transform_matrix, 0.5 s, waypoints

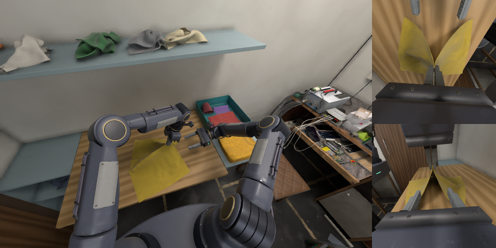R 498 -167 904, -1 98 -18, 100 1 0, 68. L 496 -51 945, -1 36 -93, -100 -1 1, 3. Base. Camera 50 -24 1571, 65 -19 -73, -28 -96 0
right matrix: -0.003 1.000 -0.014 0.498 0.182 0.014 0.983 -0.167 0.983 0.000 -0.182 0.904; gripper: 0.068
left matrix: 0.004 -1.000 -0.009 0.496 -0.934 -0.007 0.358 -0.051 -0.358 0.007 -0.934 0.945; gripper: 0.003
base: 0.000 0.000 0.000

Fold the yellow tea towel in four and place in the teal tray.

right matrix: -0.001 1.000 -0.010 0.499 0.178 0.010 0.984 -0.156 0.984 -0.001 -0.178 0.902; gripper: 0.069
left matrix: 0.003 -1.000 -0.010 0.496 -0.939 -0.006 0.343 -0.051 -0.343 0.008 -0.939 0.950; gripper: 0.002
